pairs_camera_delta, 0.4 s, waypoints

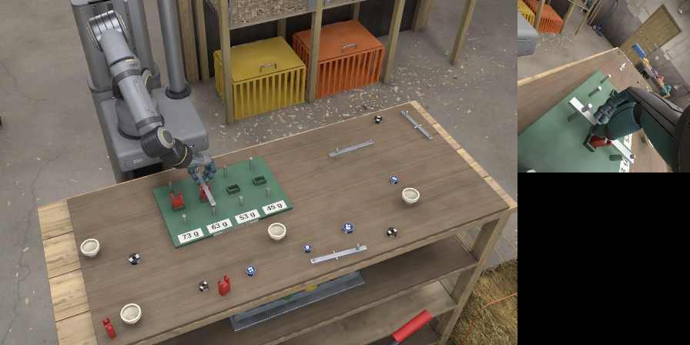R -154 16 1495, 1 69 72, 91 -30 27, 10, tips 13 24 106, 20 46 106, 7 46 106. Base. Camera 1160, -1 -70 -72

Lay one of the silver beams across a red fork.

position x=+0 y=-7 z=-9 grip=+15 thumb thumb_x=+0 thumb_y=-6 thumb_z=-1 index index_x=+0 index_y=+11 index_z=+0 middle middle_x=-1 middle_y=+11 middle_z=+0 | base forward=+0 left=+0 turn_left=+0.0
